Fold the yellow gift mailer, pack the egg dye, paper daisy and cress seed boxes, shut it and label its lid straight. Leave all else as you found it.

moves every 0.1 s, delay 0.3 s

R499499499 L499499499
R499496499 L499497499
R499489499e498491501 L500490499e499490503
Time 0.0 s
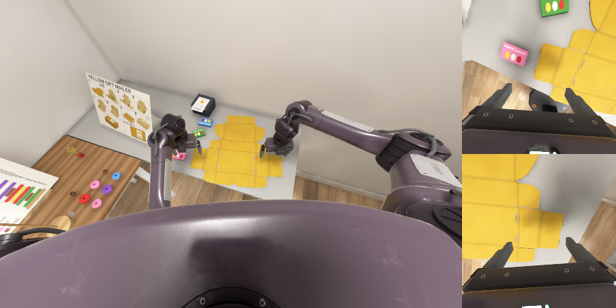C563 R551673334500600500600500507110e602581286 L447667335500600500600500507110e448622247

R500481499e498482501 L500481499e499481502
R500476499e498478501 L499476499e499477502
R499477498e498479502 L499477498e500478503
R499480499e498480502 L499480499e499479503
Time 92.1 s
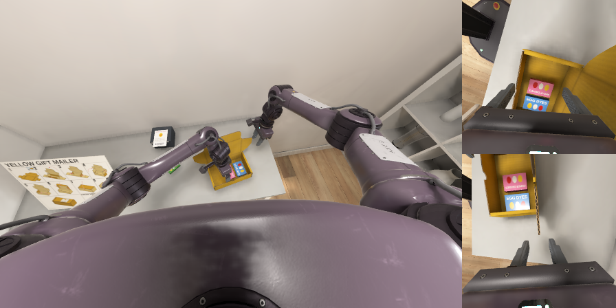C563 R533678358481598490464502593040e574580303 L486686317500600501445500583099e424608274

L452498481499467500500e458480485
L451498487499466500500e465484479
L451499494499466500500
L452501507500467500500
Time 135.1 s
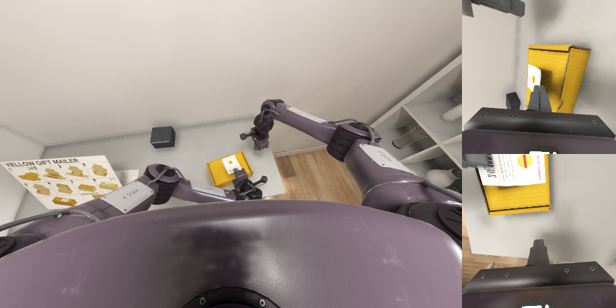C563 R533686351500600500464500593000e578587298 L504689321470557576521582447000e448608277

hold
R488499494 L500499497
R476498490 L501499496500501500500
R464498485 L500499496
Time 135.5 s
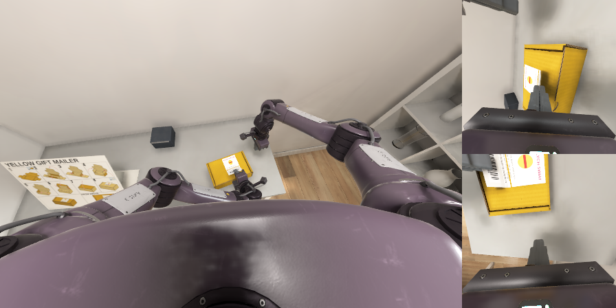C563 R533686351500600500464500593000e578587298 L504691321470557576521582447000e449609276

R456498482
R452498481500500499500
R453499482
R456505483
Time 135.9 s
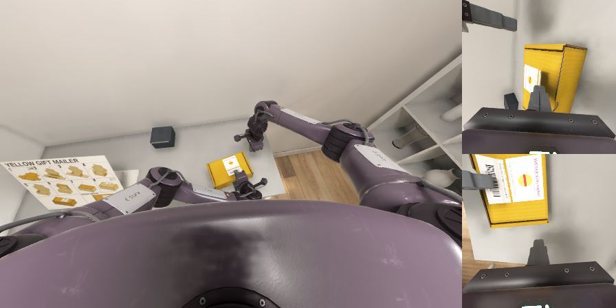C563 R524686347499600500464500593000e573589299 L504691320471557577520582446000e448608276

R463512485
R477517490 L500499499
R490517495
R498515498
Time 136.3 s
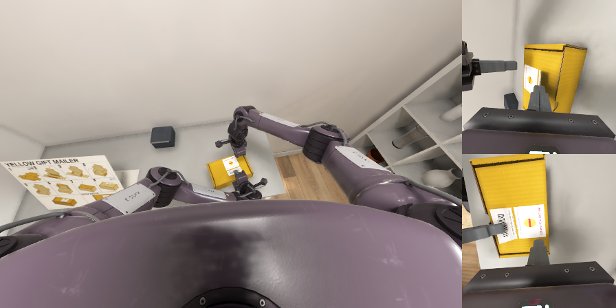C563 R504686340500600500464500593000e561592299 L505691320471557577520582446000e449609276

R500512498 L500499499500500500512
R500507499501500500500
hold
hold
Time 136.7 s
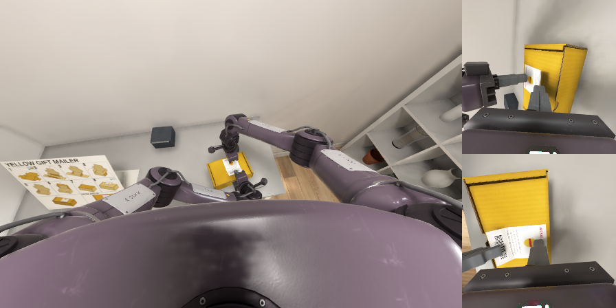C563 R498694338501600500464500593000e553594298 L505691320471557577520582446000e449609276

hold
hold
L501498497
L504491490
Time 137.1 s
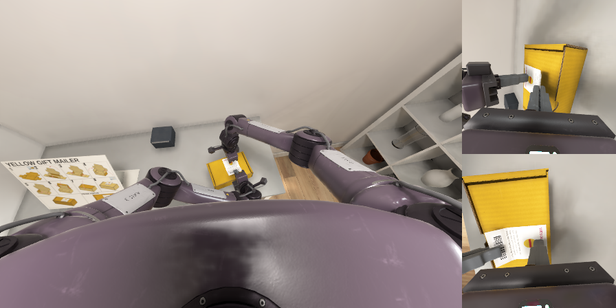C563 R497694339500600501464500593000e553595299 L504691321471557577520582447008e449609277

L506483483
L508482479
R500506499 L508486476
R500502499 L504494476
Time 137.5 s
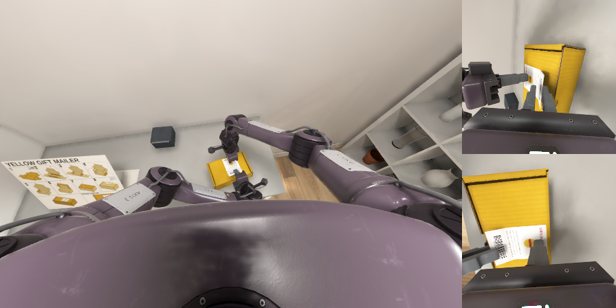C563 R497694339500600501464500593000e553595299 L505689319471557577520582446012e449608278

R501497497 L499500477
R505496487 L497503478
R508498478 L498503479
R507503482 L499501486
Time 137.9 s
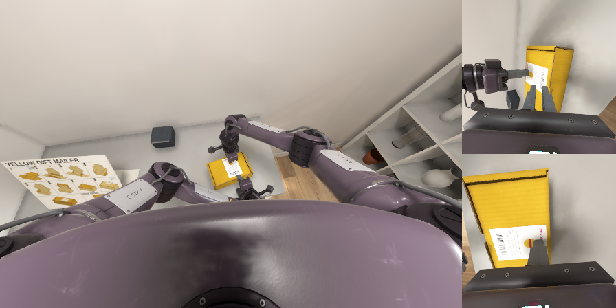C563 R497694338500600500464500593000e553594299 L508684309471557577520582446012e451606280

R503507492 L500500494
R499507499
R499506499
R500502499
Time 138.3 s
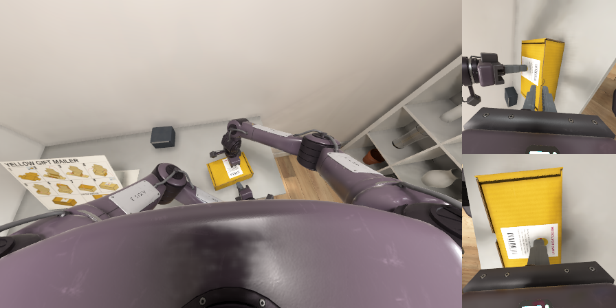C563 R500694332501600501464500593000e560596296 L508685300471557577520582446012e453607278

R501497497
R504496486
R507498477
R507504482
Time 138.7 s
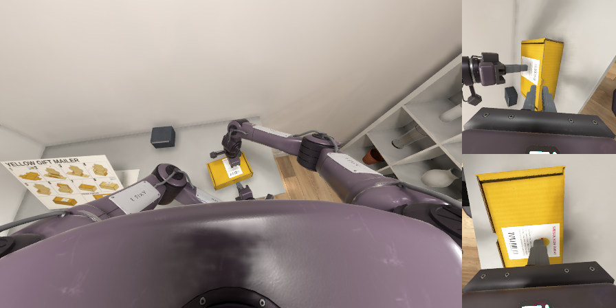C563 R500694332500600501464499593000e559596297 L508685301471557577520582446012e452607278

R503508493
R500506499
hold
R500502499
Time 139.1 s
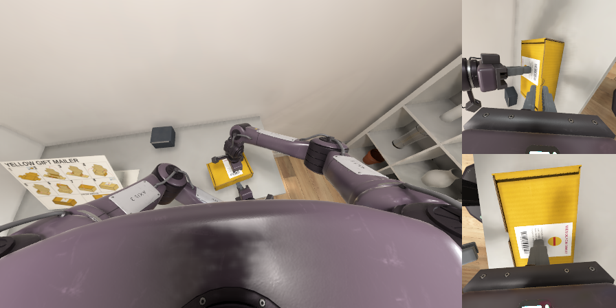C563 R502694325500600501464499593000e565598294 L508685300471557577520582446012e453607278

R501497497
R505496487
R508498477e515500496
R506504481
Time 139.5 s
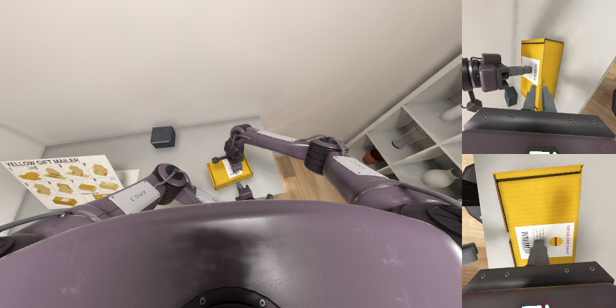C563 R502694326500600501464499593000e565598295 L508685301471557576520582446012e453607278

R502508493
R500507499
hold
R500507499
